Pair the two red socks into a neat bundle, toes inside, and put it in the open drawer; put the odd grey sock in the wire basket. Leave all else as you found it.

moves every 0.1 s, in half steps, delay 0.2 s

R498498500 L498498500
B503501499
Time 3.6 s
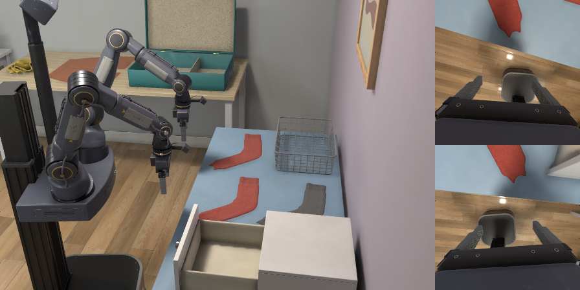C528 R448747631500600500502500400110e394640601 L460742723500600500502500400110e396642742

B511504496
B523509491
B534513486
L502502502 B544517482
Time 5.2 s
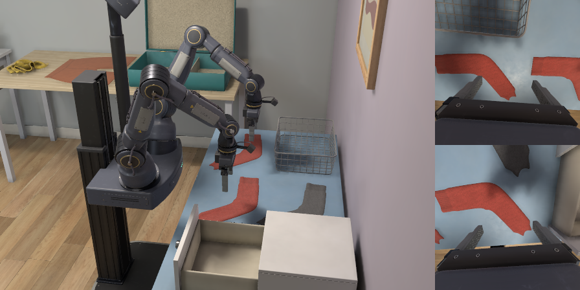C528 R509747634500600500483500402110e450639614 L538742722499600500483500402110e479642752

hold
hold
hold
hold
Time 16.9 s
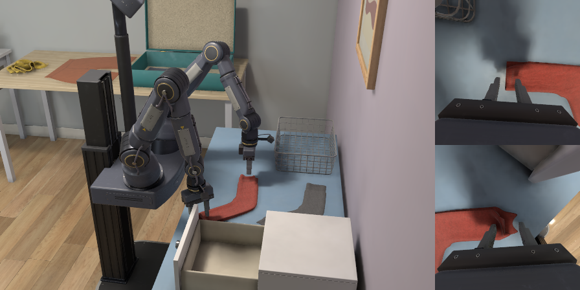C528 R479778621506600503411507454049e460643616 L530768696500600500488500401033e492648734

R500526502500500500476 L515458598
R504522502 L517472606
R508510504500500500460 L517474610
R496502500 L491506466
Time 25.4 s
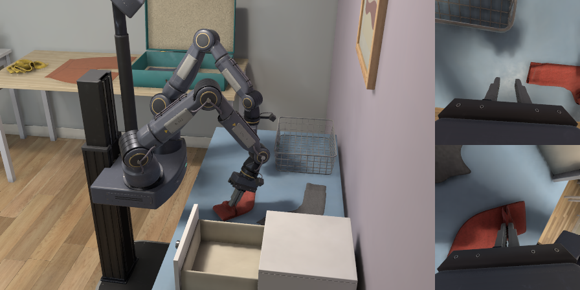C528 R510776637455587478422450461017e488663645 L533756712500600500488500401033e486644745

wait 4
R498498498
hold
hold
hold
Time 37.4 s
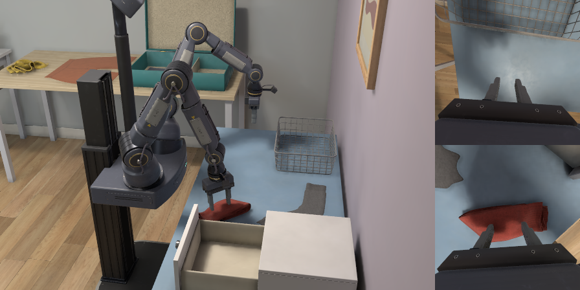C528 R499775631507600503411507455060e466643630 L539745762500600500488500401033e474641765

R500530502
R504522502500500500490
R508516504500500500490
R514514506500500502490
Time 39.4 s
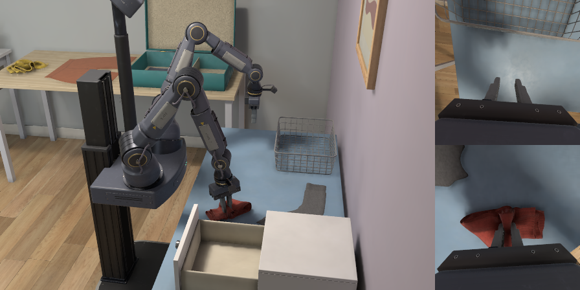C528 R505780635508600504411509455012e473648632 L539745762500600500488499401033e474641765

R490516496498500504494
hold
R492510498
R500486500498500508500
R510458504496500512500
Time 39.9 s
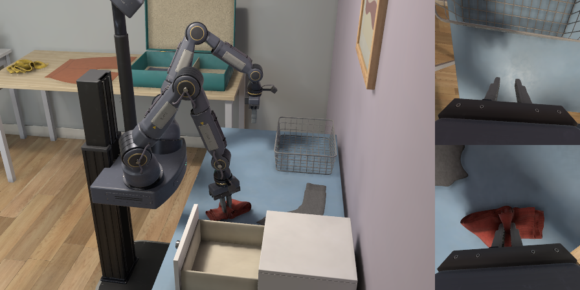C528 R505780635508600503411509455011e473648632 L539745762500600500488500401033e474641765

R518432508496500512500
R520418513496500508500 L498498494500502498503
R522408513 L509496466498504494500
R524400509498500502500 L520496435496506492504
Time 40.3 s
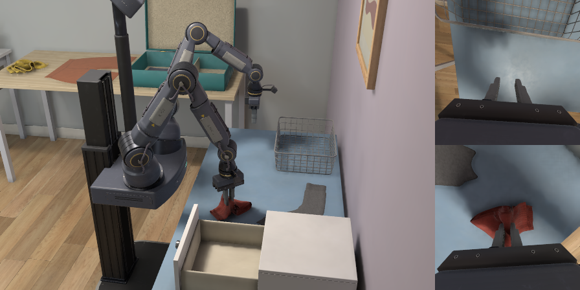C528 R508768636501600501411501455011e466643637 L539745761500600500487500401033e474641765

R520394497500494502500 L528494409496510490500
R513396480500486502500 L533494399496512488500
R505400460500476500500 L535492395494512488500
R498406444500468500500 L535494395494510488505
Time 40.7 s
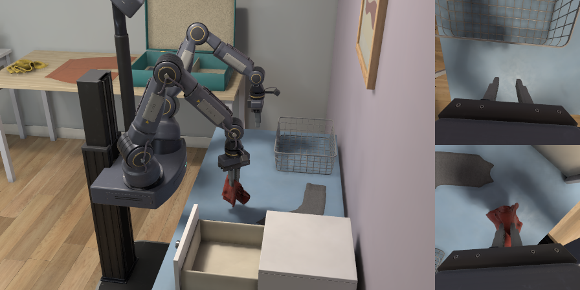C528 R513747636500600500413500451011e453636635 L545744745507600497481498402037e477641761

R494422428500464500500 L535494395494510486500
R492436416500462500500 L535494391494512486500
R493460404498462500500 L535498391494512488500
R493480398498462500500 L535502393494512488504
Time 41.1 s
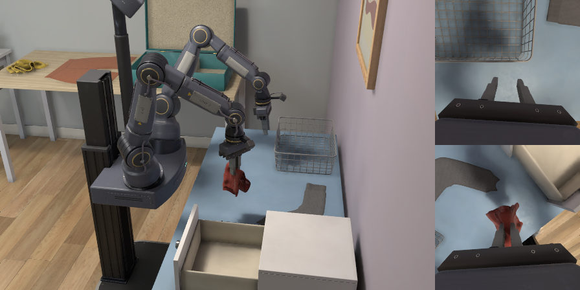C528 R512730622500600501428501431011e443634625 L552743723515599492473497404042e482643754

R493494392500460500500 L535506395494512486500
R493500390500460500500 L535510395494512486500
R493502392498462500500 L533514397494512488500
R493502392498462500500 L533518399494512488500
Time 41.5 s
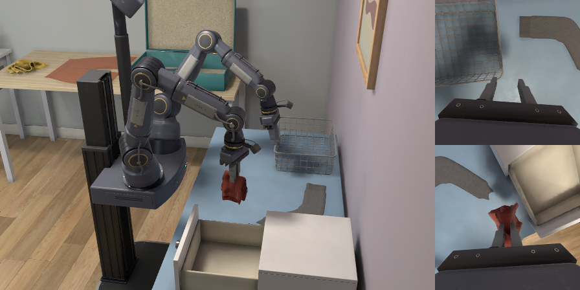C528 R511727600500600501449501414011e443635618 L560744701523596487464496407046e490646744

R493500392498462500500 L533520399494512488500
R491500394498462500500 L533524399494510488500
R492502416500468500500 L533528401494510488500
R494500438500476500500 L533532401494510486500
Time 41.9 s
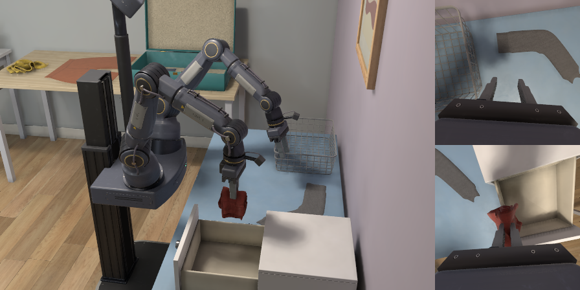C528 R510728577500600500473500404011e447639613 L568748680529594482457496410046e497653732

R497498468 L533536403494512486500
L533536405494512488500
R498498502498498500500 L533538403494512488500
L531536405494510488500
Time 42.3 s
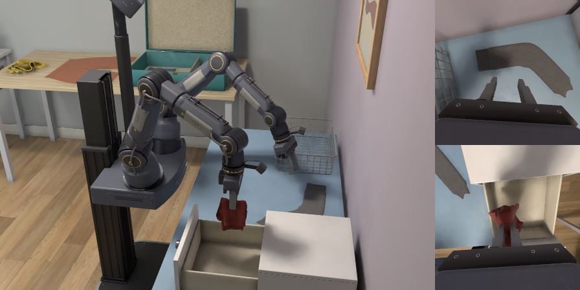C528 R510728568500600500482500402011e449641610 L575756659536590476449497414046e503663718

R498498502500498500500 L531536407494510488500
L530534409494510488500
L524526429496508490500
L515518448498506492500
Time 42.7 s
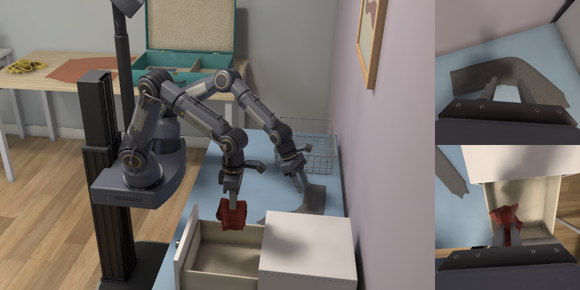C528 R510728568500600500483500401011e449641610 L582765637541586470442499418046e507678705

L509508476
R498498504
L500498504498500500500
hold
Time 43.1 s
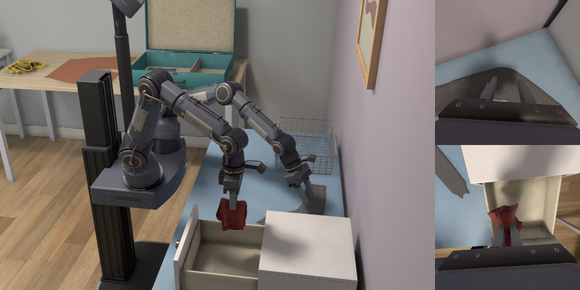C528 R510728568500600500483500401011e449641610 L584767632543585469441501420046e508684700

hold
hold
hold
R500498504 L498498504
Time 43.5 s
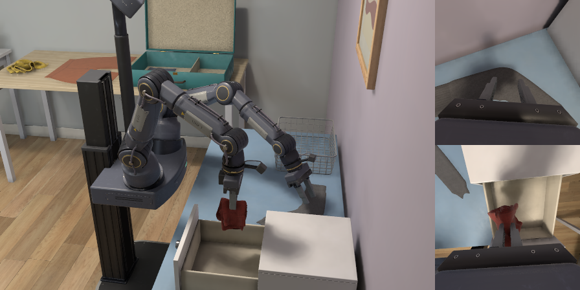C528 R510728568500600500483500401011e449641610 L584767632543585468441500420046e508684701

L500498506
R498496504
hold
hold
hold
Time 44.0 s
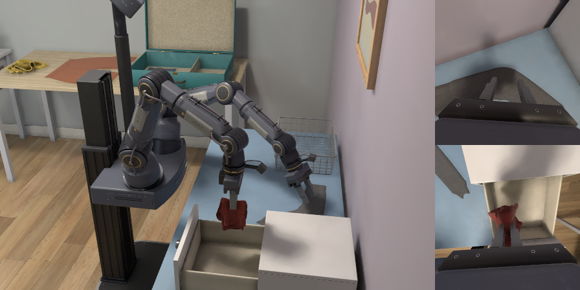C528 R510728569500600500483500401011e449640610 L584767632543585468441500420046e508684701

R498532496
R494566490
R492586486
R492588482
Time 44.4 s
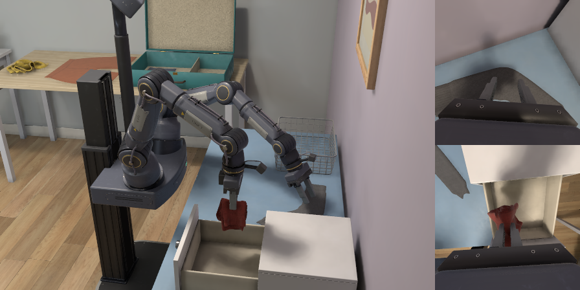C528 R510733568500600500483500401011e452642608 L584767632543585468441500420046e508684701

R493588478
R491582472
R491568466
R489554458
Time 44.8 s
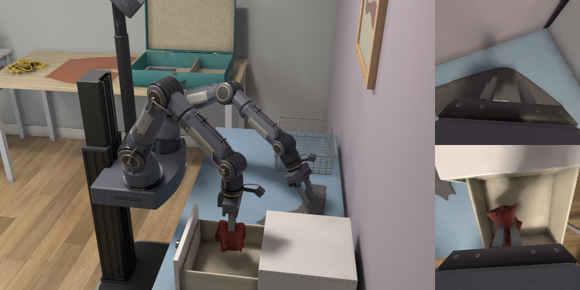C528 R508751563500600500483500401011e459648603 L584767632543585468441500420046e508684701

R491546458
R493540462
R493536466
R493530470e519528480
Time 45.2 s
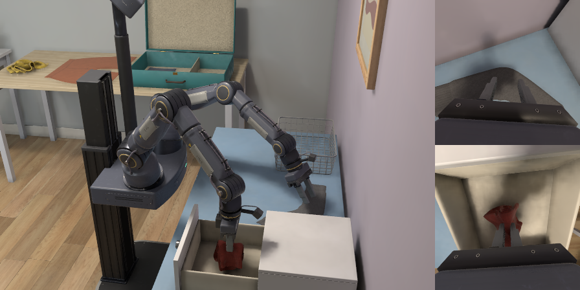C528 R507763555500600500483500401011e464656597 L584767632543585468441500420046e508684701

R493530472
R493528474500500500510 L498498502
R495522480500500500503
R494512486498498498528
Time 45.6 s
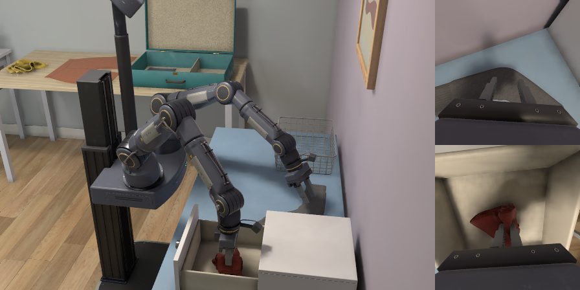C528 R506771547500600500483500401011e467661593 L584767632543585468441500420046e508684701

R496502492498498498500
R498496496
hold
hold
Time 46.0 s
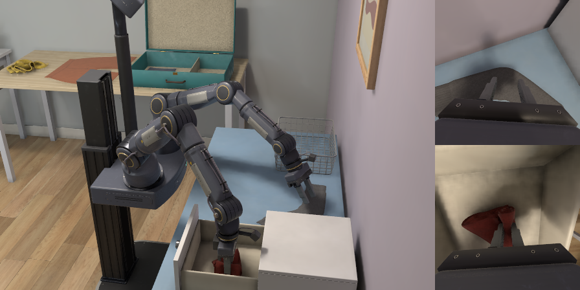C528 R505773545500600500483500401023e467663591 L584767632543585468441500420046e508684701

R498498502
hold
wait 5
R498464504 L498524502498500498500
R498430506 L498548502
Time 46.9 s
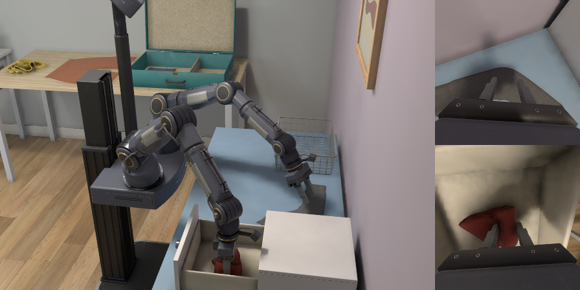C528 R505772544500600500483500401039e467663591 L584767632543584468441500420046e508684701

R498404510 L498554504
R496398516500500500515 L500540502498500498500
R489398528 L500534502
R485400540500500502530 L498532504500500500460
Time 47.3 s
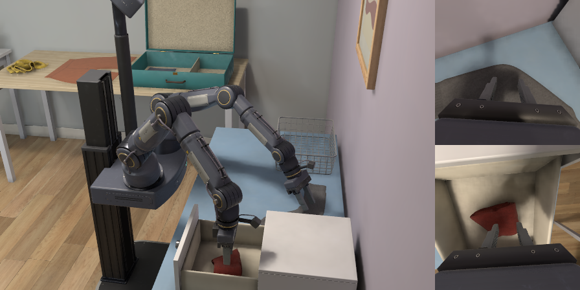C528 R505756546501600500483500401039e461654596 L585776632544584467441500420046e509689700

R483402548 L498518504500500500460
R481408549500500500531 L498504502500500500460
R483424542 L496502502500500500490
R487442532 L496502502500500500490
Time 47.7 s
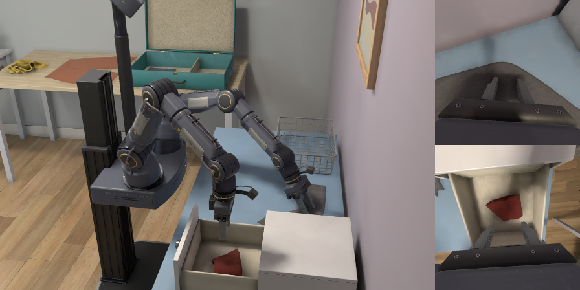C528 R501736555500600499483499401074e450643604 L585780632544584467441500420026e510692699

R491466520 L498502502500500500494
L498502502500500500494
L498502502500500500490
L498502504502500500492
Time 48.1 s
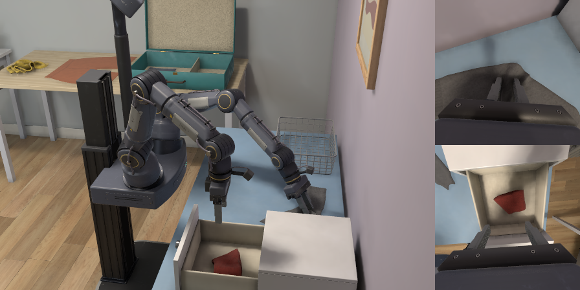C528 R500728559500600499483500401077e444640607 L585780632544583467441500420015e510692699

L496502504502500500495
hold
hold
L498502502
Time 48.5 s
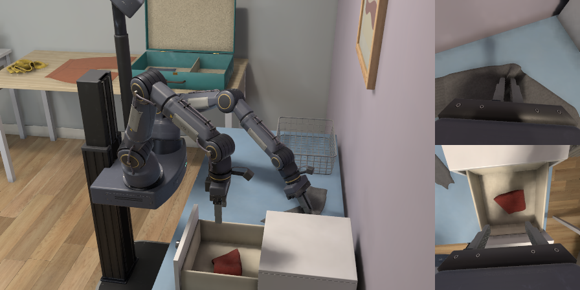C528 R500728559500600500483500401077e444640607 L584780632545583468441501420003e510691699

hold
hold
L498470508500500504500
L500434516502498506500
L501402520504498506500
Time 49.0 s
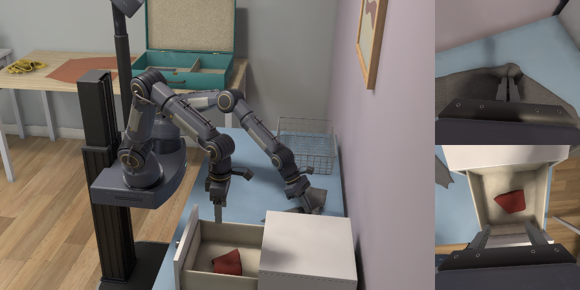C528 R500728559500600500483500401077e444640607 L584779632544584468441500419003e510691699

L499394520504498506500
L501388522504498506500
L503388526504496506500
L503394532504496506500
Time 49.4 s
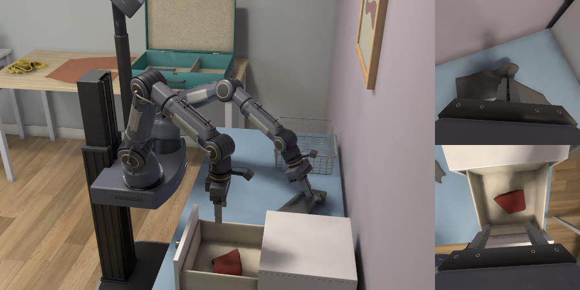C528 R500728559500600500483500401077e444640607 L585758636541586471442500418003e508679704

L501396538504496506500
L505396548502494502500
L507400554502492500500e489460538
L508406562500490498500
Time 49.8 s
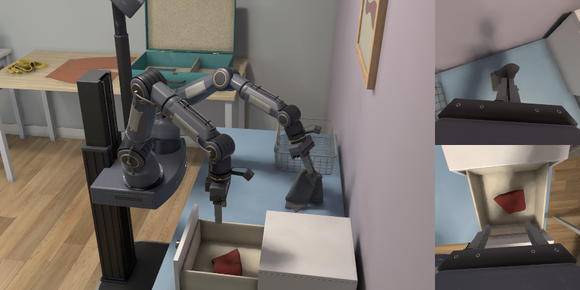C528 R500728559500600500483500401077e444640607 L586736644539588474445500417003e505669710

L510410566498488498500
L512412572498488498500
L512414576498488498500
L510422578498488498500
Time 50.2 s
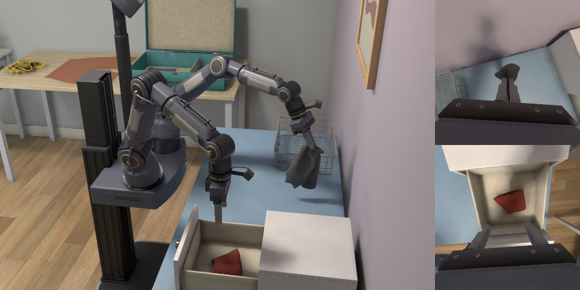C528 R500728559500600500483500401077e444640607 L588718657542588477451500413003e501661719

L512428582498486498500
L514434590500486498500
L515442598500486498500
L515454604500482500500
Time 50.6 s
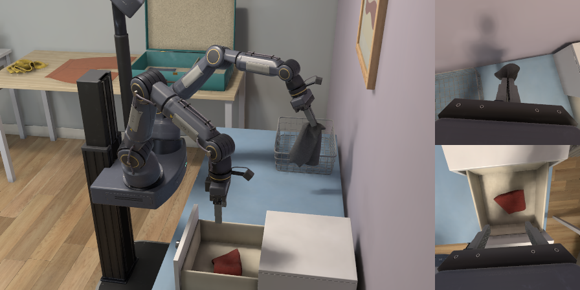C528 R500728559500600500483500401077e444640607 L591701676546587480461500408003e498654728

L515468606500480502500
L517480610500478502500
L517488612500478502500
L517496614502478504500
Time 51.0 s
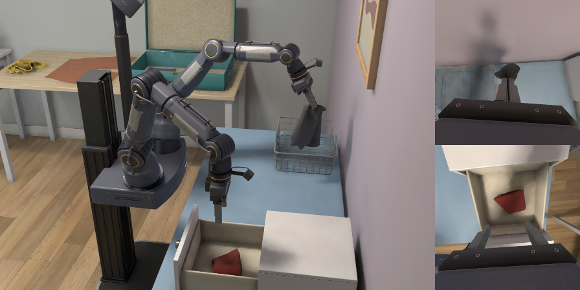C528 R500728559500600500483500401077e444640607 L594695695547587486472499404003e495651736

L517500614502480504500
L517502612502480502500
L515502610500480502500
L512502592500482502500
